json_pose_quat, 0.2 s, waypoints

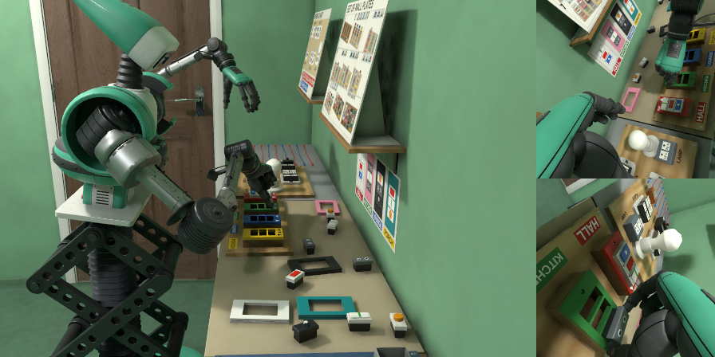R 415 112 62, 50 1 -87, -1 100 1, 25, tips 15 18 124, 15 72 125, 7 45 63, -10 43 56, -22 42 51. L 320 369 302, 2 0 -100, -71 70 -1, 96, tips 15 12 123, 21 -106 124, 4 -106 125, -13 -107 122, -28 -104 102. Base. Camera 369 -1270 546, 3 96 -29, 100 -3 0
{"right": {"position": [0.415, 0.112, 0.062], "rotation": [0.256, -0.003, 0.967, 0.006], "gripper": 0.025, "thumb": [0.015, 0.018, 0.124], "index": [0.015, 0.072, 0.125], "middle": [0.007, 0.045, 0.063], "ring": [-0.010, 0.043, 0.056], "little": [-0.022, 0.042, 0.051]}, "left": {"position": [0.320, 0.369, 0.302], "rotation": [0.010, -0.385, 0.923, -0.002], "gripper": 0.096, "thumb": [0.015, 0.012, 0.123], "index": [0.021, -0.106, 0.124], "middle": [0.004, -0.106, 0.125], "ring": [-0.013, -0.107, 0.122], "little": [-0.028, -0.104, 0.102]}, "base": [0.000, 0.000, 0.000]}

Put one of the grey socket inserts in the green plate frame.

{"right": {"position": [0.415, 0.112, 0.059], "gripper": 0.010, "thumb": [0.016, 0.030, 0.122], "index": [0.017, 0.060, 0.122], "middle": [0.007, 0.044, 0.063], "little": [-0.021, 0.041, 0.052]}}
